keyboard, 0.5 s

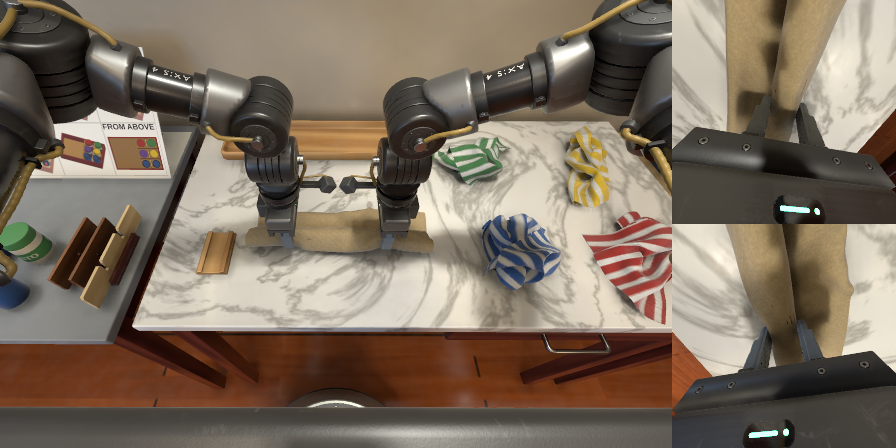R 104 537 355, 0 100 0, 1 0 100, 35. L -97 537 358, 0 100 0, -1 0 -100, 35. Base. Head 0 54. Camera 1391, 0 81 58, 100 0 0

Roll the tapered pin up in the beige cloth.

R> w1 k18 x3 L> a1 f1 w2 k18 x2
